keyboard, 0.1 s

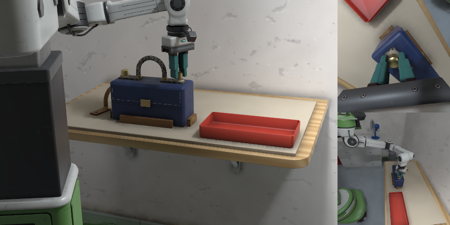R 21 417 1617, 0 100 0, -79 0 -61, 24. Base. Camera 595, -1 32 95, 100 3 0

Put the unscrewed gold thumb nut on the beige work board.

> q11 x24
